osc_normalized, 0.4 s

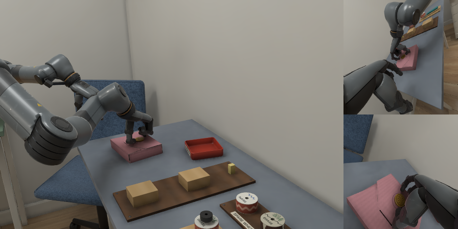R 533 -193 27, 1 0 -100, 99 17 1, 28, tips 17 16 107, 27 78 109, 6 43 70, -13 41 62. L 447 5 96, 9 0 -100, -56 82 -5, 49, tips 17 -2 123, 28 -92 125, 6 -44 75, -13 -40 67. Base. Camera -36 -1189 511, 55 77 -33, 80 -60 -6

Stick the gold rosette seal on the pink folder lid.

[-0.061, -0.024, 0.104, -0.008, 0.079, 0.000, 0.40, 0.000, 0.000, 0.000, 0.000, -0.014, -0.002, 0.000, 0.004, 0.015, 0.002, -0.002, 0.018, 0.000, 0.000, 0.000, 0.000, 0.000, 0.000, -0.02, 0.000, 0.000, 0.000, 0.000, 0.000, 0.000, 0.000, 0.000, 0.000, 0.000, 0.000, 0.000, 0.000, 0.000, 0.000]
